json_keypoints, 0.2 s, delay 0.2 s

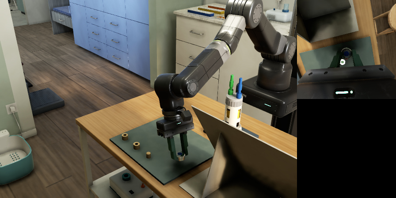R 764 129 56, 4 28 -96, 99 -14 0, 33. Base. Camera 1340 752 680, -53 -72 -45, -80 60 -3
{"arm": {"points": [758.4, 95.8, 171.4, 737.7, 132.8, 56.1, 789.8, 125.4, 56.4]}, "base": [0.0, 0.0, 0.000]}

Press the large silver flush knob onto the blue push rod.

{"arm": {"points": [687.9, 95.4, 259.2, 671.3, 131.7, 143.9, 714.3, 125.6, 144.0]}, "base": [-0.1, 0.0, 0.000]}
